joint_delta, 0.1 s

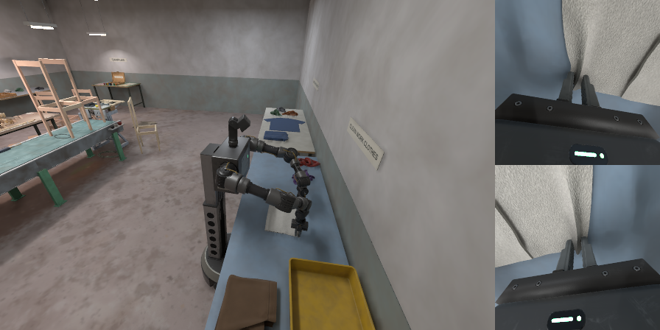R joints 81 11 -119 72 -59 1 64, 561 -150 16, 0 0 -100, 100 -3 0, 15. L joints 82 5 -121 67 -57 4 -116, 565 109 15, 0 0 -100, -100 3 0, 16. Torso joints 808. Base. Camera 416 -1231 1180, -18 84 -50, 98 22 2

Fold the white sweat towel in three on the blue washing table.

R496503500508503492503495 L497497498499496502502495 B500500500
